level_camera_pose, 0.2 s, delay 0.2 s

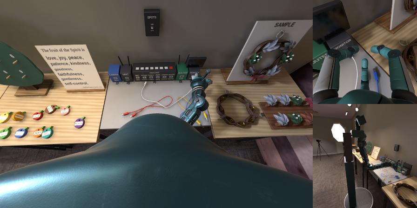R 305 575 452, 51 50 70, 52 47 -71, 36, tips 0 -26 153, 22 13 152, -23 13 153. Base. Head 1 64. Camera 687, 0 90 44, 100 0 0
R576644363551550570552547429036t500500500i500500500m500500500 B500500500 E500500

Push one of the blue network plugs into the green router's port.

R581648356542560568530561427036
